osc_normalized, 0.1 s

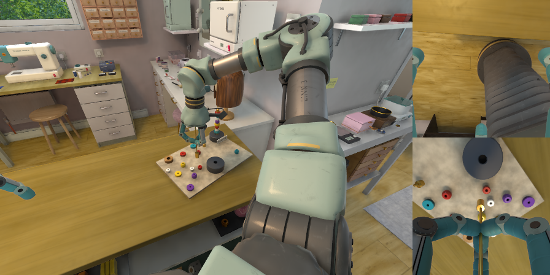R 394 -497 128, 1 0 -100, -4 100 0, 0, tips 0 -9 132, 7 4 132, -7 4 133. L 452 8 262, 0 0 -100, 0 -100 0, 142, tips 0 82 147, 71 -41 147, -71 -41 147. Head -57 36. Camera 74 -76 535, 44 -68 -59, -83 -55 0

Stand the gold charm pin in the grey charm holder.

[-0.069, -0.039, -0.009, 0.000, 0.000, 0.000, 1.00, 0.000, 0.000, 0.000, 0.000, 0.000, 0.000, 0.000, 0.000, 0.000, 0.000, 0.000, 0.000, 0.000, 0.000, 0.000, -1.00, 0.000, 0.000, 0.000, 0.000, 0.000, 0.000, 0.000, 0.000, 0.000, 0.000, 0.000]
